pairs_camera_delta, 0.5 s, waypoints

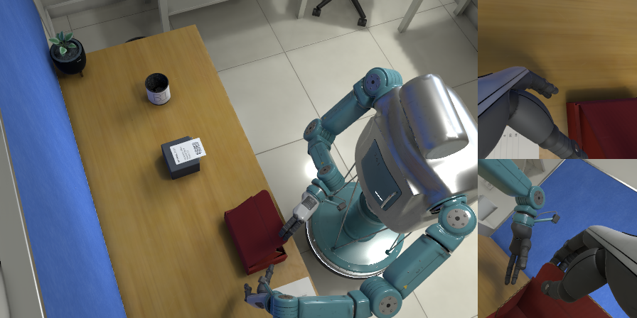R 150 231 1431, -52 75 40, -44 16 -88, 24, tips 15 27 124, 21 67 126, 4 66 125. L 63 375 1454, 8 -46 88, 63 -66 -41, 96, tips 15 12 123, 21 -102 125, 4 -106 125. Base. Camera 1600, 6 -42 -90

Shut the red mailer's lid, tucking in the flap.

R: position x=+52 y=+15 z=+83 rotation rx=+0.0 ry=-0.1 rz=+0.0 grip=-1 thumb thumb_x=+0 thumb_y=+0 thumb_z=+0 index index_x=+0 index_y=-1 index_z=+0 middle middle_x=+0 middle_y=+0 middle_z=+0 | L: position x=-23 y=-62 z=+51 rotation rx=-4.7 ry=-10.4 rz=+4.7 grip=-1 thumb thumb_x=+0 thumb_y=+1 thumb_z=+0 index index_x=+0 index_y=-4 index_z=-2 middle middle_x=+0 middle_y=+0 middle_z=+0 | base forward=+0 left=+0 turn_left=+0.0
